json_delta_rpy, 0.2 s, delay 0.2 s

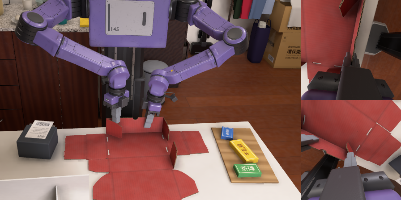R 375 -58 96, 1 0 -100, 66 -75 1, 0. L 341 75 46, 1 -17 -99, -100 -3 0, 7. Base. Camera 1526 -122 873, -85 15 -51, 13 99 7

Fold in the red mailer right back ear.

{"right": {"position": {"x": 17.7, "y": -36.7, "z": -0.6}, "rotation": {"roll": 2.0, "pitch": 0.9, "yaw": -2.0}}, "left": {"position": {"x": -17.2, "y": -0.9, "z": 0.1}, "grip": 0.00}}
